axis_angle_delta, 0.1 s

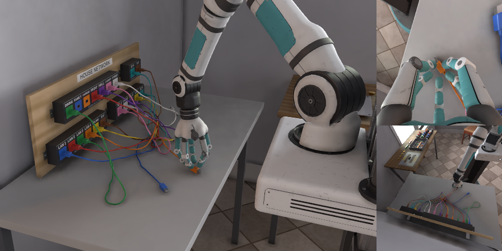R 430 -239 34, -17 9 -98, 87 -46 -19, 29, tips 0 -23 146, 22 -8 147, 13 18 146, -14 18 147, -22 -7 147. Base. Camera 72 907 707, 29 -86 -41, -94 -33 3

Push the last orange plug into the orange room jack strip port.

position: -0.3 0.0 -1.1; rotation: -0.60 -0.80 0.00 1.1; gripper: 3.0; thumb: 0.0 0.0 0.0; index: 0.0 0.0 0.0; middle: 0.0 0.0 0.0; ring: 0.0 0.0 0.0; little: 0.0 -0.1 0.0
base: 0.0 0.0 0.0
